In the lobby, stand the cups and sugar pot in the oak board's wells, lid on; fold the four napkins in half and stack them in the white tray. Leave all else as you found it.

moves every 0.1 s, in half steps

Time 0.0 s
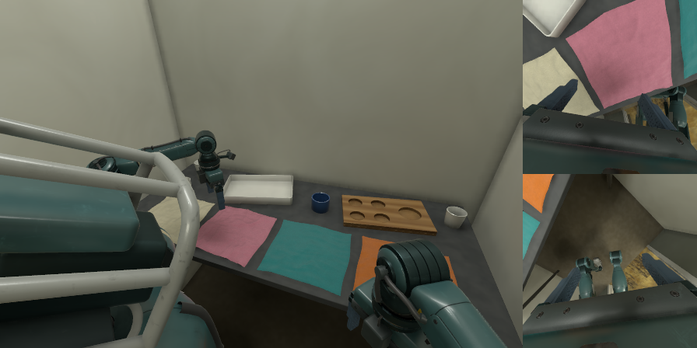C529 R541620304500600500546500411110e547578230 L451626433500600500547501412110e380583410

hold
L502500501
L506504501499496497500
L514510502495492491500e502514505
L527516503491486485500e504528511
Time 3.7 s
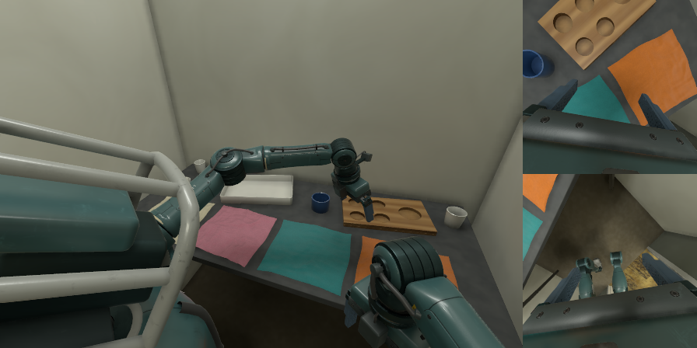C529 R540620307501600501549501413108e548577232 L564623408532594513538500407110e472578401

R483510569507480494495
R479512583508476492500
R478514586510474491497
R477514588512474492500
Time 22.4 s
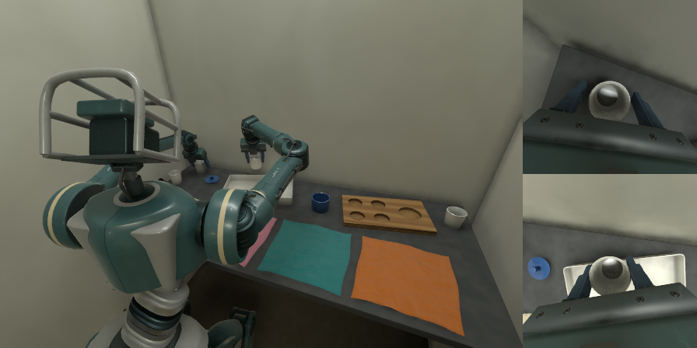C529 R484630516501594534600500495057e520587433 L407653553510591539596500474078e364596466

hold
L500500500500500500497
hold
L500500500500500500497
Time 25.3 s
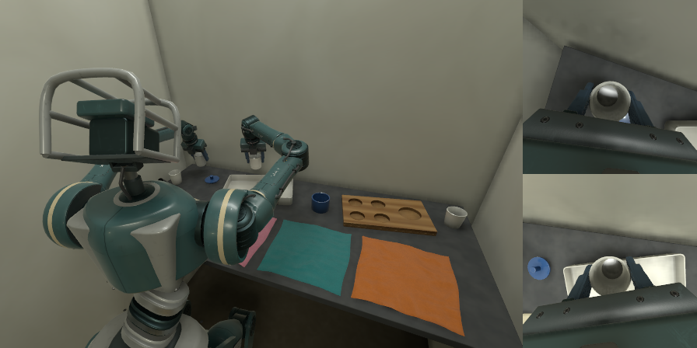C529 R484630516501594534600500495057e520588433 L412639545512591539596500470057e360587464

L533468449500508500500
L534470452498506499500
L530470456498506499500
L523478468500506500500
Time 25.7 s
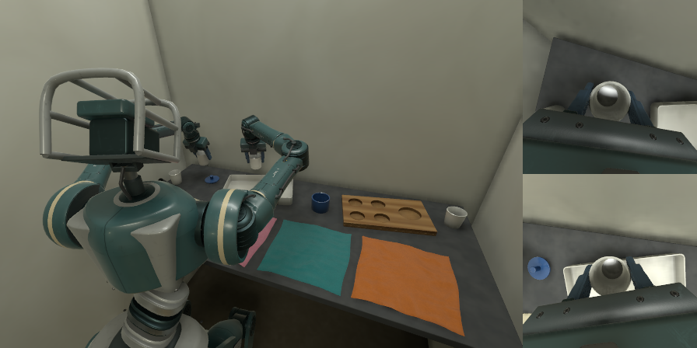C529 R484630516501594534600500495057e520588433 L419632535514591538594500466057e357581463

L513486480
L507494490
hold
hold
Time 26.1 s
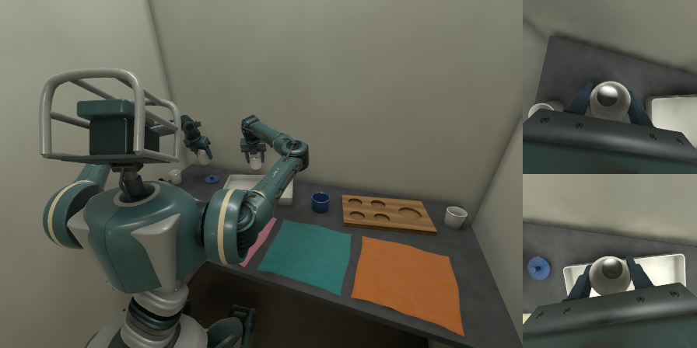C529 R484630516501594534600500495057e520588433 L420630532514591538593500464057e356579462

hold
B499498499
B498494495
B495487490
R503500499 B492480484
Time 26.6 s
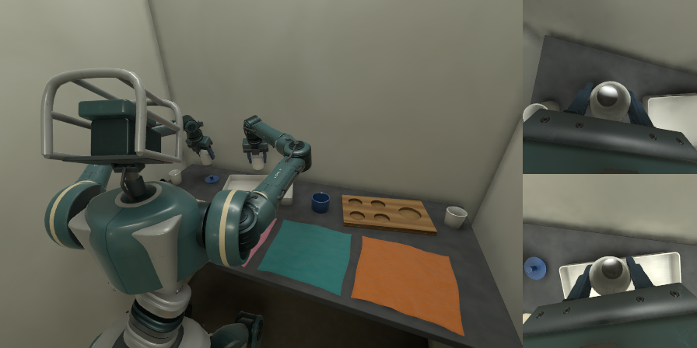C529 R488630514502594534600500494057e524588430 L425630531515591538593500463057e360579462

B490474480
B488470476
B487467474
B486466473
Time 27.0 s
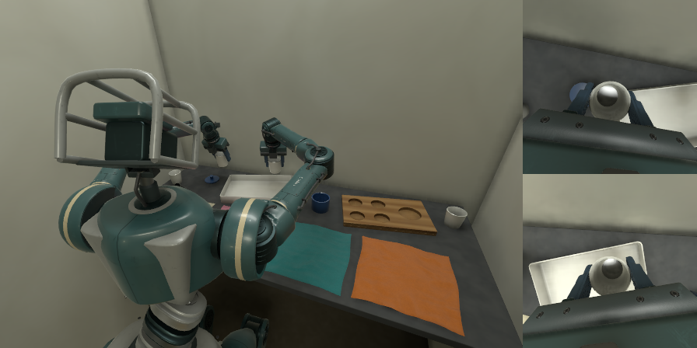C529 R510630502504594534599500487057e539588416 L447630523518591537590500457057e378579459

B487466474
B488468475
B489471477
B490475480
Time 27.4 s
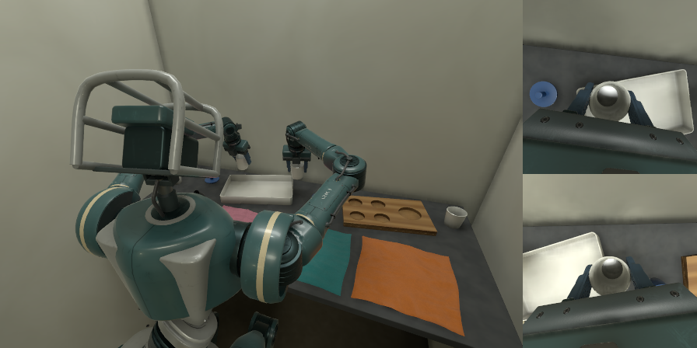C529 R532630487507594534598500480057e555588399 L472630513520591535587500450057e397579454

B492481484
B495487490
B498494495
B500496497
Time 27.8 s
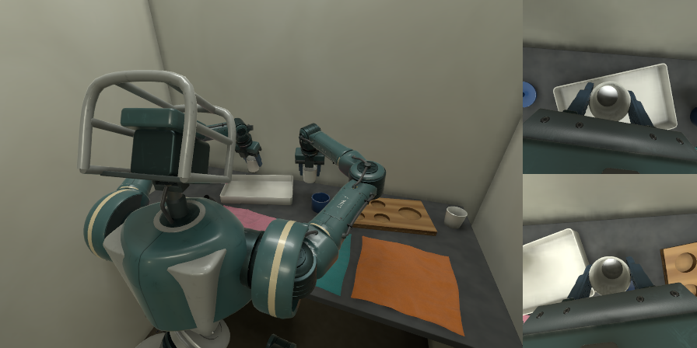C529 R542630479508594534597500477057e561588391 L482630508521591535585500447057e406579451

B501493494
B502486489
R503500499500502500500 B503478484
R503500499 B504473480
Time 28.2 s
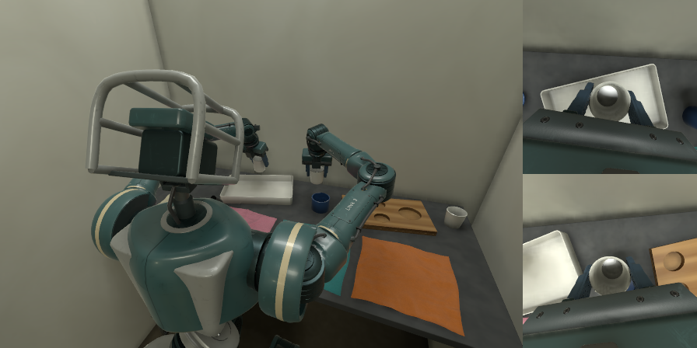C529 R551630476509594533596500473057e568588386 L492630506523591534583500445057e414579451

B505469477
B505466475
B505464473
B504465473
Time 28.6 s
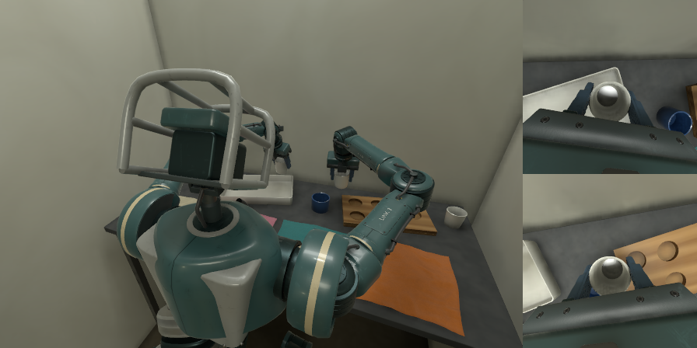C529 R574630465512594532594500466057e584587374 L518630499525591532579500439057e436579450

B504466475
B504469477
B504473479
B503479483
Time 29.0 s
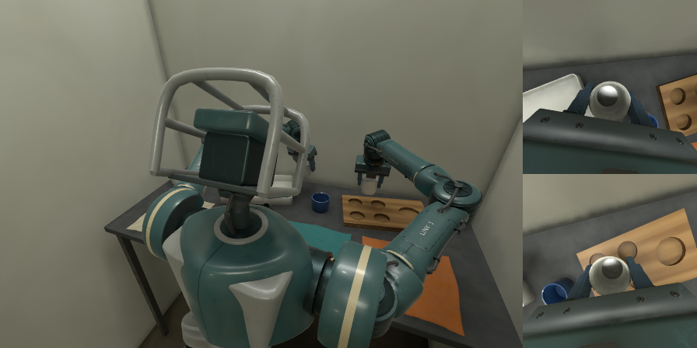C529 R595630452514594531591500459057e599588361 L542630490527591531575500433057e456579447

B502484488
B501491493
hold
hold
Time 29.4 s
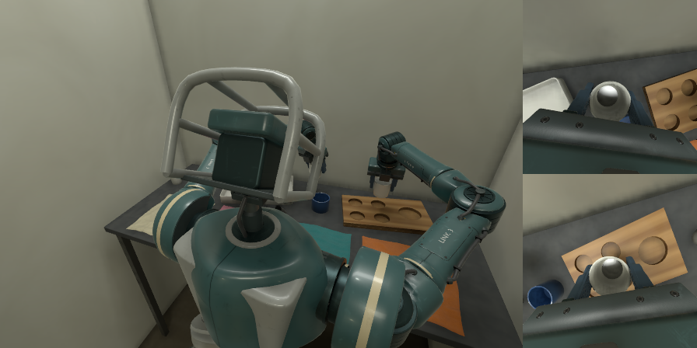C529 R603630447514594531590500457057e604588357 L550630487528591530573500432057e463579446

hold
hold
hold
hold
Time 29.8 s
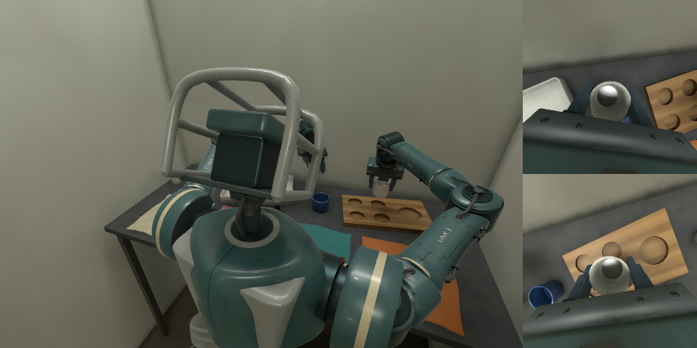C529 R602630448515594531590500457057e604588357 L549630487528591530573500432057e463579446

R503506503
R507514509
R510526517
R513536525
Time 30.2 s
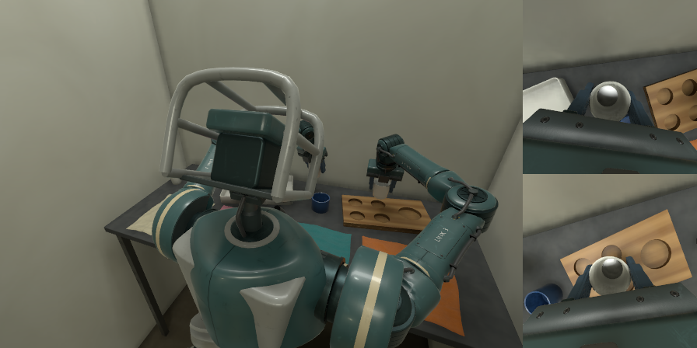C529 R604634450515594531590500457057e603589359 L549630487528591530573500432057e463579446

R513542525
R513542521
R508538512500498500500
R504532506
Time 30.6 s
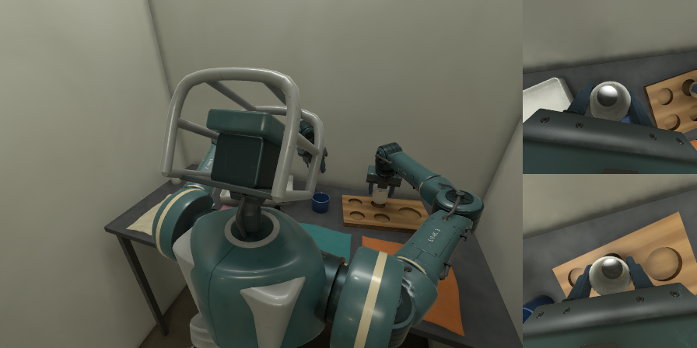C529 R606643454514594531591500458057e601594362 L549630487528591530573500432057e463579446

R501524503
R500514500
R500506500
hold
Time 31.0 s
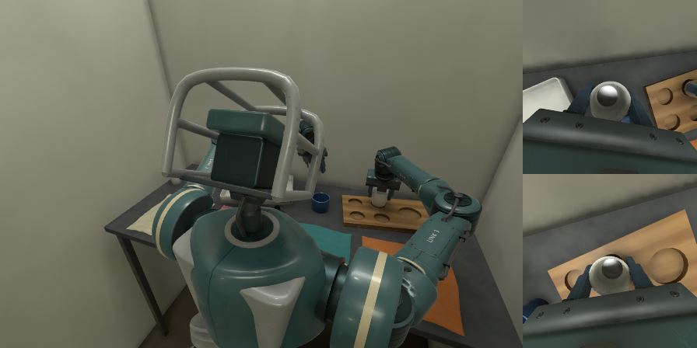C529 R606646455514594531591500458057e601596363 L549630487528591530573500432057e463579446

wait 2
R500500500
R500504500
R500508500
R500512500
